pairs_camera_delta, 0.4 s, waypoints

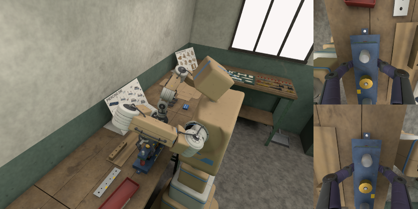R 23 191 1244, -7 83 55, 89 30 -34, 44, tips 0 -30 146, 0 31 146. L -69 288 1083, -7 83 55, -90 -29 33, 44, tips 0 30 146, 0 -31 146. Base. Camera 938, 7 -83 -55

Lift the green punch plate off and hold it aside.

R: position x=+0 y=-9 z=-6 grip=-17 thumb thumb_x=+0 thumb_y=+43 thumb_z=-22 index index_x=+0 index_y=-58 index_z=-37 | L: position x=+0 y=-9 z=-6 grip=-17 thumb thumb_x=+0 thumb_y=-43 thumb_z=-22 index index_x=+0 index_y=+58 index_z=-36 | base forward=+0 left=+0 turn_left=+0.0
